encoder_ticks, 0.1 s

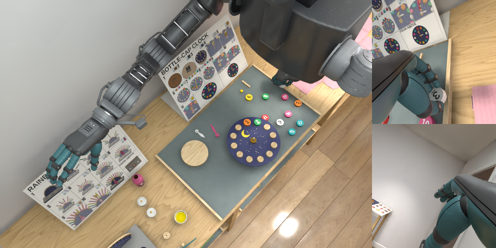R joints 57 12 -30 92 5 -57 32, 747 -84 649, 72 16 -67, 67 6 74, 96, tips 15 -12 123, 21 106 124, 4 106 125, -13 107 122. L joints -66 17 -45 101 -67 -15 25, -141 -27 51, 0 0 -100, -47 89 0, 23, tips 15 -27 124, 24 -65 125, 6 -66 125, -10 -43 56. Torso joints 562. Base. Camera 677 313 1439, -24 -34 -91, -71 70 -8
2691,2190,1706,3091,2103,1405,2414,96,15,-12,123,21,106,124,4,106,125,-13,107,122,1295,2241,1531,3197,1284,1882,2337,23,15,-27,124,24,-65,125,6,-66,125,-10,-43,56,562,0,0,2048

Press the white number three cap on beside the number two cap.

2692,2190,1707,3090,2103,1404,2414,96,15,-12,123,21,106,124,4,106,125,-13,107,122,1290,2242,1528,3204,1091,1834,2614,8,18,-57,113,21,-51,120,5,-52,119,-10,-43,56,561,0,0,2048
